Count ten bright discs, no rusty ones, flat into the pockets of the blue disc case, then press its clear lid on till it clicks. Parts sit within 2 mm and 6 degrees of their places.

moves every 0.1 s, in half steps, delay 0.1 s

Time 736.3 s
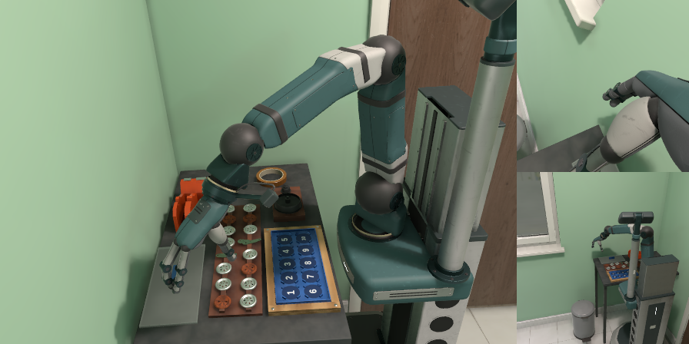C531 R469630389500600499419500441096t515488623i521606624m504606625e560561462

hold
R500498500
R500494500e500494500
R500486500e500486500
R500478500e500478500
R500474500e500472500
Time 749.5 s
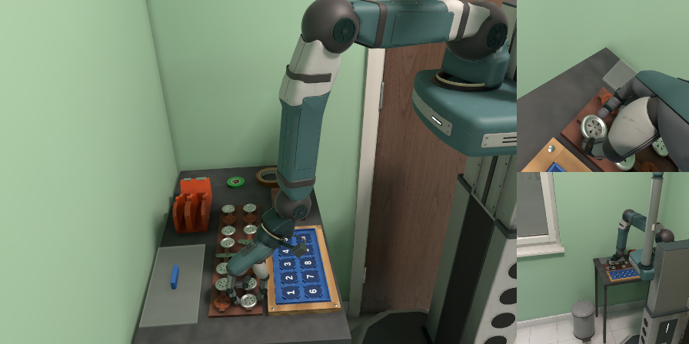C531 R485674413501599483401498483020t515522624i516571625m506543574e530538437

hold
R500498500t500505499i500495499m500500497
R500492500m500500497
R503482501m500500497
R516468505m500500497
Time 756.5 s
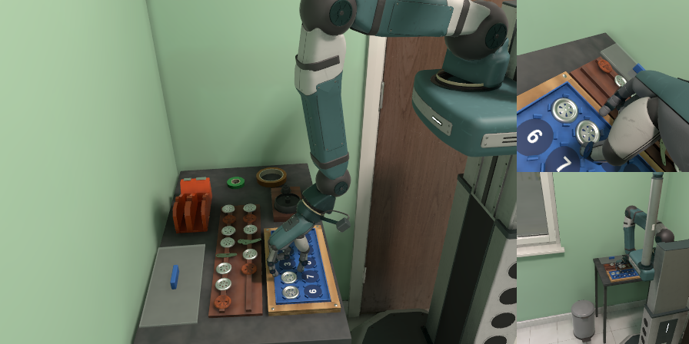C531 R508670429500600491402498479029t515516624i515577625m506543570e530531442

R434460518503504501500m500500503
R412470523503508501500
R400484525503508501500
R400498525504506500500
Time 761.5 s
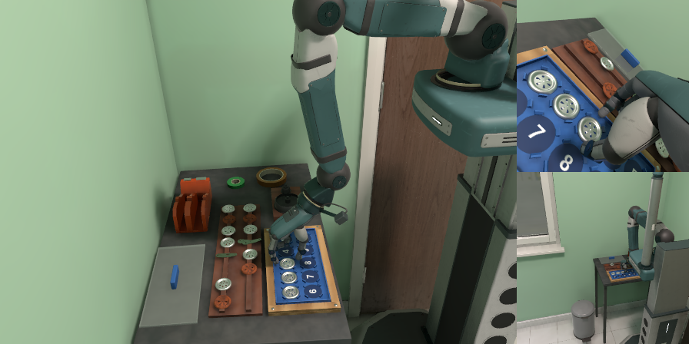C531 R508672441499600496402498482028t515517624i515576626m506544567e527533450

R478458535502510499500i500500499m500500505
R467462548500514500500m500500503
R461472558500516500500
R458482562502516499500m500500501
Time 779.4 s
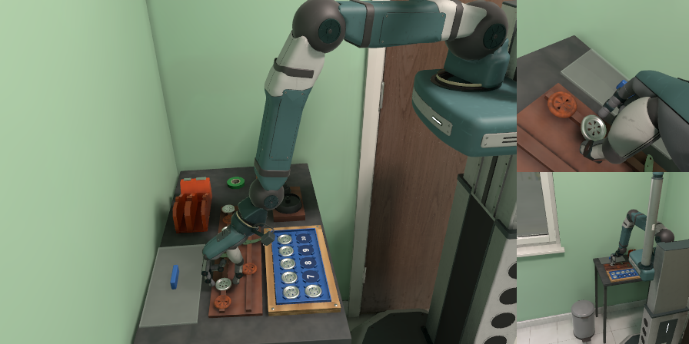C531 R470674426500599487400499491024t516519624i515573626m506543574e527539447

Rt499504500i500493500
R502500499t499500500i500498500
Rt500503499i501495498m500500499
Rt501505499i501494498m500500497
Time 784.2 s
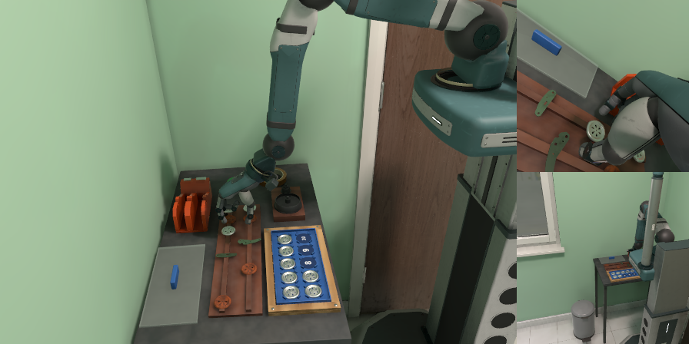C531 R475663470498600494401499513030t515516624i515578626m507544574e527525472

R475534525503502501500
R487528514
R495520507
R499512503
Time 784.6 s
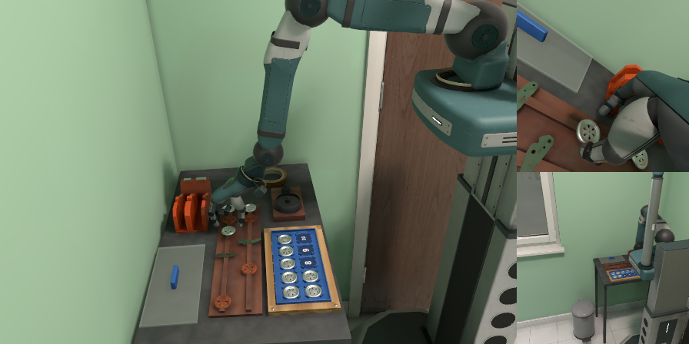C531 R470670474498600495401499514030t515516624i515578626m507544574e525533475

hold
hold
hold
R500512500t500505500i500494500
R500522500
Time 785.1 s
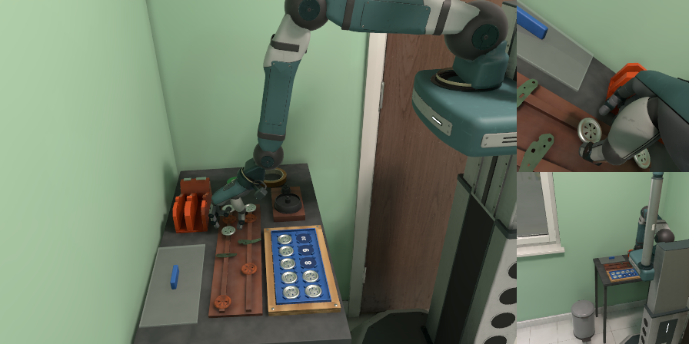C531 R470671475497600495401498515030t515516624i515578626m507544574e525535475

R500518500t500505500i500494500
Rt500504500i500493500
Rt500504500i500493500
Rt500500499i500497500
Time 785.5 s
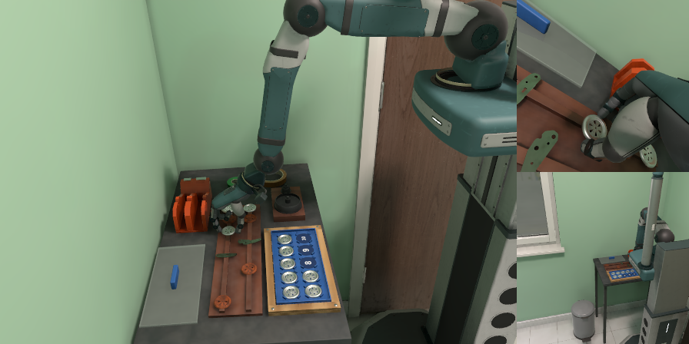C531 R470675475497600495401498515022t515521625i515571626m507544574e524538475

Rt500505499i501495498m500500499
Rt500506499i501495498m500500497
Rt500508499i500494498
Ri500494499m500500497
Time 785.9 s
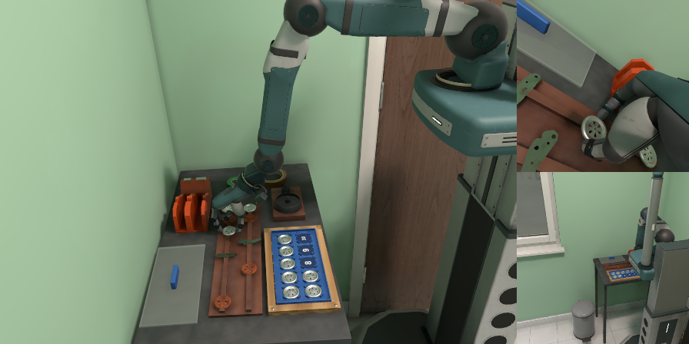C531 R470674475497600495401498515021t515521624i515569625m507544573e524538475

R500498500m500500497
R500492500t501506499m500500497
R504482498
R514466492m500500497
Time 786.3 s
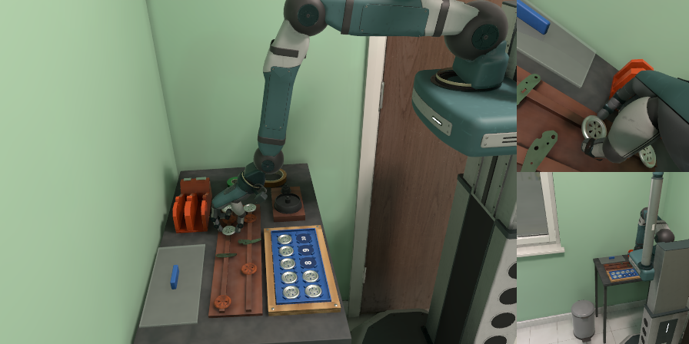C531 R470674475497600495401498515020t515521624i515569625m507544569e524537475

R525454484500498500500
R543452470500494500500
R559456458500492500500
R570466453499490498500
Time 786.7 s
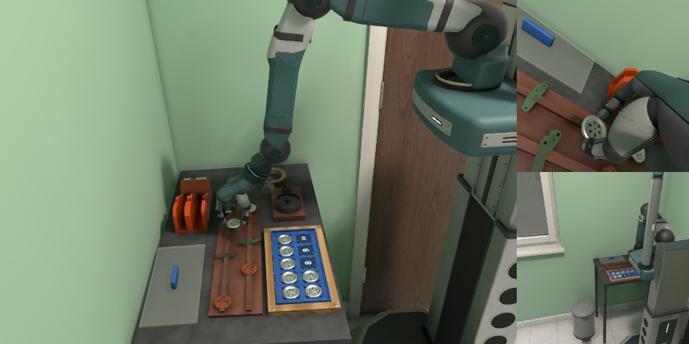C531 R476665471497600495401498512020t516521624i515569625m507544566e526527473

R572476449499488498500
R574486448500488500500
R576494447500486500500
R577500444499484498500
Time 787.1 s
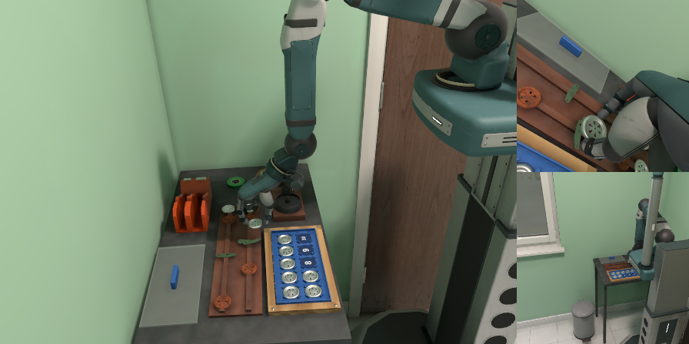C531 R492659461498600495400498504020t516521624i515569625m507544566e529520467

R577508444499484498500t499506499
R576516447499484498500
R572524449499484498500
R565534453500484500500
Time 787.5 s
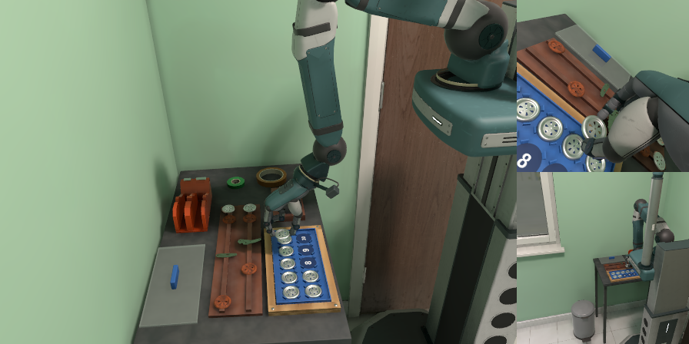C531 R508661450499600495400498492020t515521624i515569625m507544566e529521457

R555544459500486500500
R536544471500490500500
R519538485
R508522493500498500500
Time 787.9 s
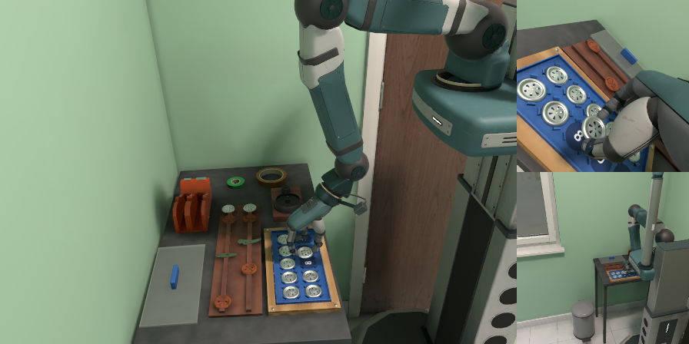C531 R520669442499600495402498482020t515521624i515569625m507544566e528531449

hold
hold
R500500500
R500502500t500504499i501495499
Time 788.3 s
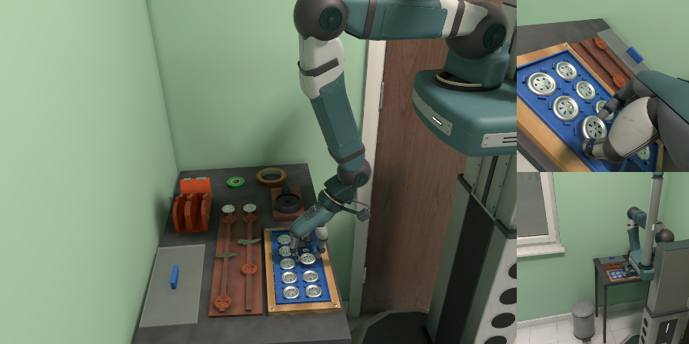C531 R521672441499600494402498481020t515521624i515569625m507544566e527534447

R500506500t500501500i500498500
R501510497t500499500i500501500
R501508497500500500500t500497500i500503500
R500500500t500495500i500505500
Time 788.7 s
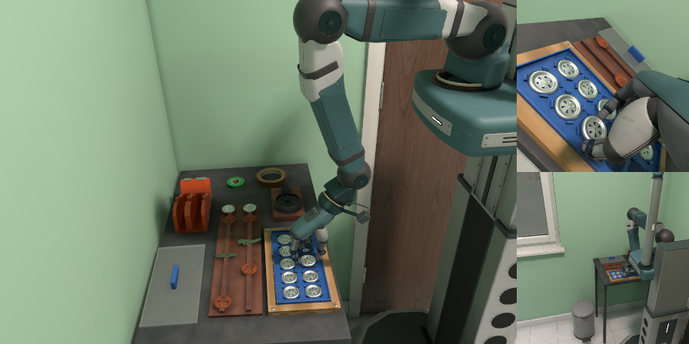C531 R521673441500600494402498481022t514521624i515571626m507544566e527536447

R502490504t500493500i500508500m500500504
R501478506500502500500t500492500i500506500m500500506
R491464516500506500500t501493500
R477452529500510500500t501499500m499500504
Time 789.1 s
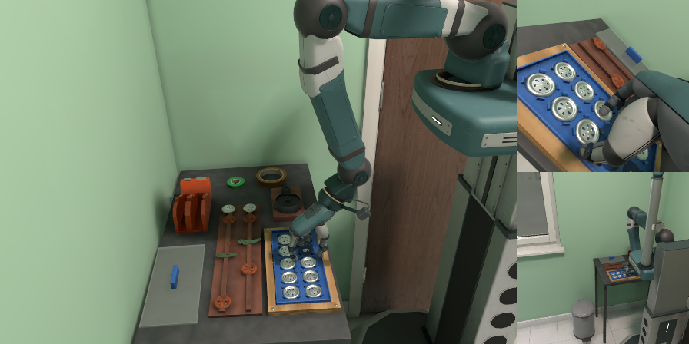C531 R521670442500600494402499482032t514514624i515578626m507544571e527534448

R459450545500514500500t500502500m499500503
R445456562502518499500t500503500i500499500
R438466570503520501500m500500501
R436474574503520501500
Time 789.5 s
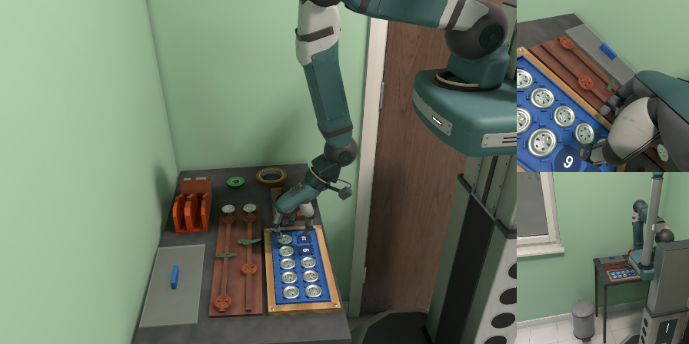C531 R511660452499600495400499494031t515515624i515578626m506544574e529522457

R435482577502520499500t500501500
R434488579502520499500
R432494580503518501500
R433498578503516501500
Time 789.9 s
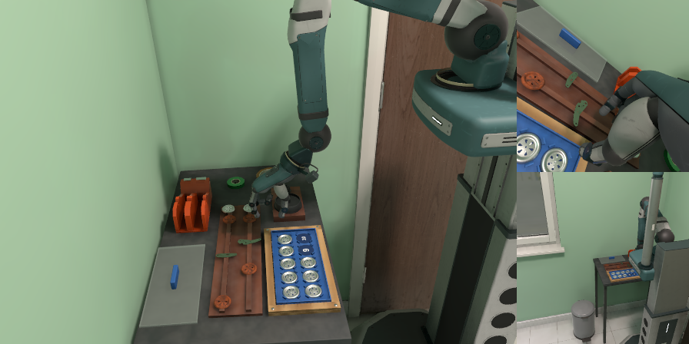C531 R497657468499600496400499509030t515516624i515578626m506544574e530517470

R433504578503514501500
R436510578503514501500
R436516578501514502500
R437522576501512502500
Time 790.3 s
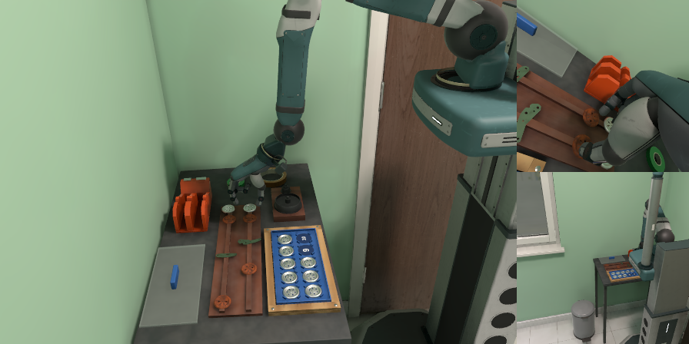C531 R482658484498600497402499519030t515516624i515578626m506544574e530519480

R443530567502510499500
R452536558502508499500
R466538542
R479536525501502502500
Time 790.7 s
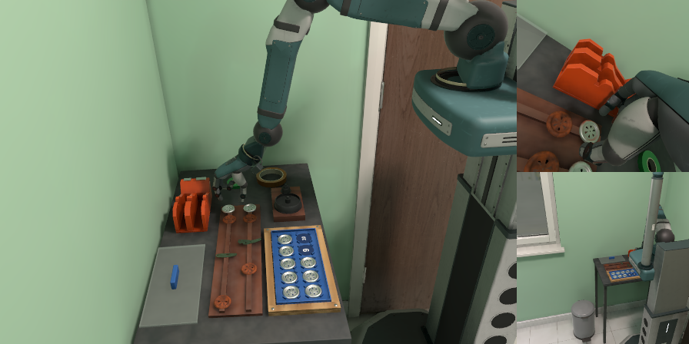C531 R471665498499600498404499526030t515516624i515578626m506544574e528528488

R490528515501502502500
R498522508
hold
R500504500
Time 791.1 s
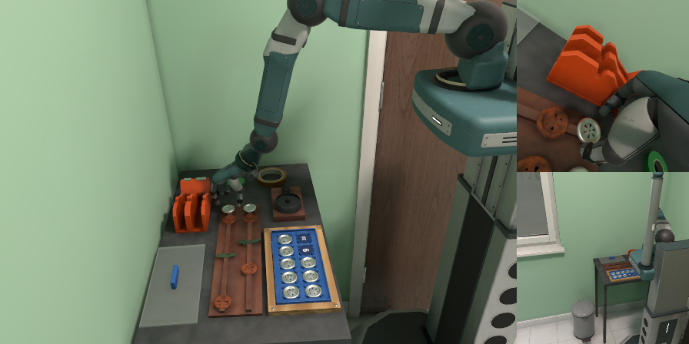C531 R469671500498600498404499527030t515516624i515578626m506544574e527536490

hold
hold
R500510500t500505500i500494500
R500520500
R502518499i500494500
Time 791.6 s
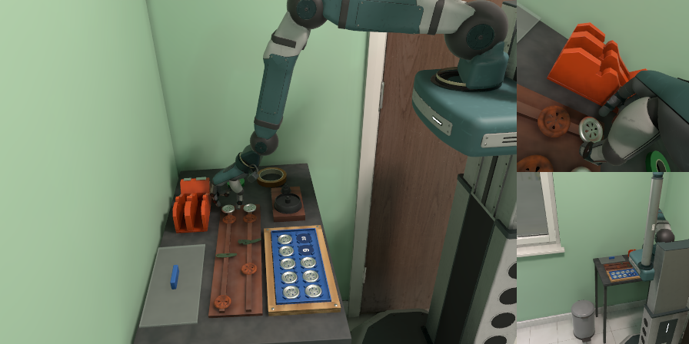C531 R468673500498600498404499527026t515518624i515575626m506544574e527537490

Rt500504500i500494500
Ri500494500
Rt500500501i500499499
Rt500503500i501495499m500500499
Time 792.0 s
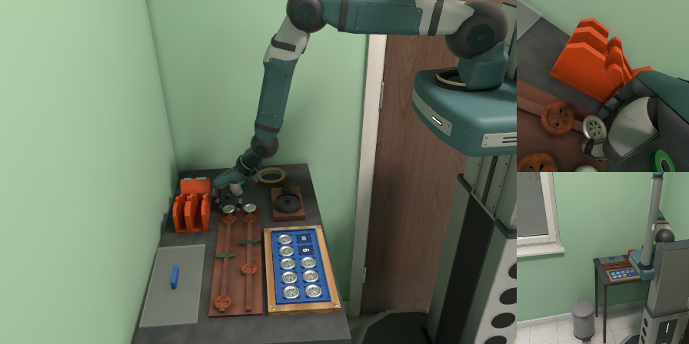C531 R469674500498600498404499527021t515521624i515570626m506544574e526539490

Rt500505499i501494499m500500497
Rt500507498
Ri500494499m500500497
R500498500m500500497
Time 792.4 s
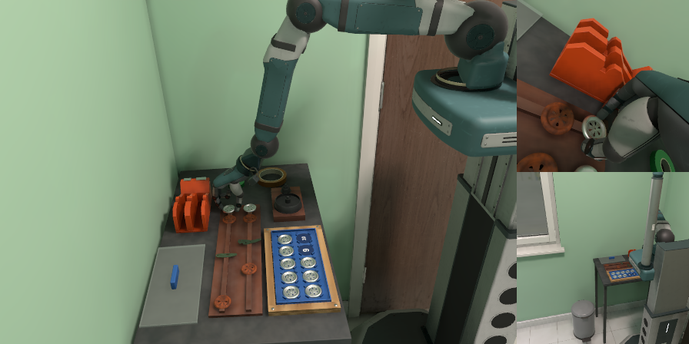C531 R469674500498600498404499527020t515521624i515569626m506544571e526539490

R500492500m500500497
R502482499m500500497
R510466490500498500500
R522454479500496500500
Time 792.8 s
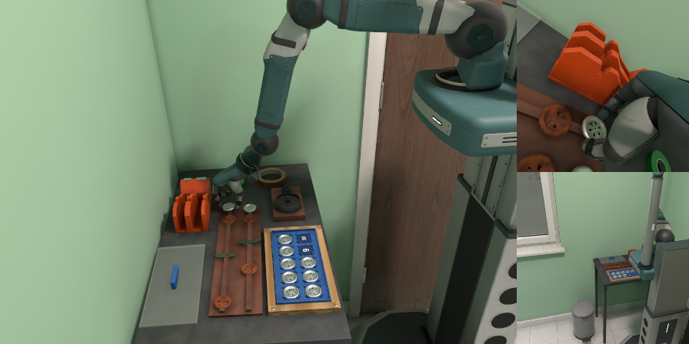C531 R469672500498600498404498527020t515521624i515569626m506544568e527537490

R538450465500494500500
R554454452500492500500
R561464441499490498500
R564474438499490498500
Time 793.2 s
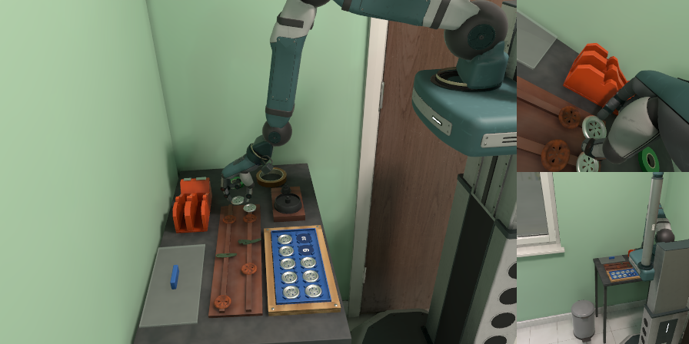C531 R478661491498600499403498522020t515521624i515569626m506544567e529525486

R566482437499490498500
R567490436500488500500
R569496435500486500500
R569500435499486498500
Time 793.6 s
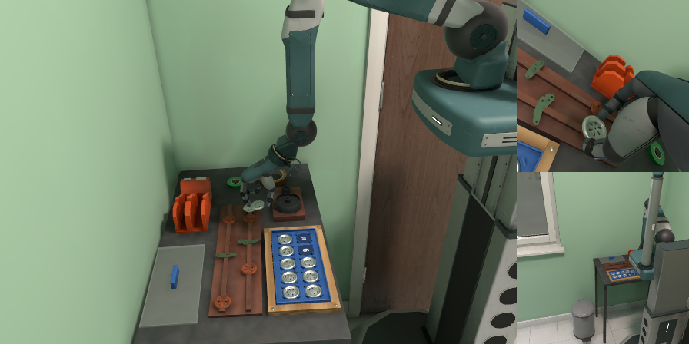C531 R493658478498600499401498514020t515521624i515569626m506544567e530518479

R568506433499484498500
R566512434500484500500
R566520437500482500500
R564528438499482498500
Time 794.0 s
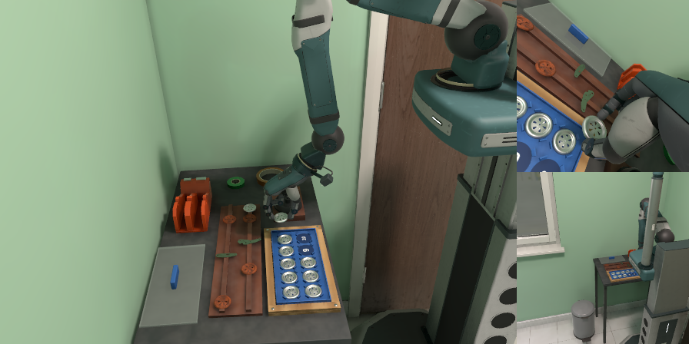C531 R508659465498600499400498502020t515521624i515569626m506544567e529519470

R558538443499484498500
R549546452498486501500
R533546468498490501500
R515538482500494500500
